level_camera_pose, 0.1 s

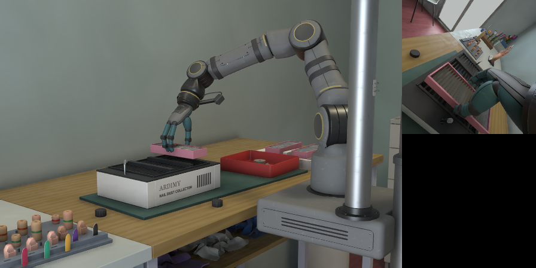R -62 264 1476, 0 100 0, -66 0 -75, 51, tips 13 8 104, 18 71 105, 3 72 105. Base. Camera 385, 0 15 99, 100 1 0
R484566619500600500434500425051t500500500i500500500m500500500 B500500500

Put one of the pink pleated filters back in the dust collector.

R485568619500600500435500424036t501518498i500489499m500494499
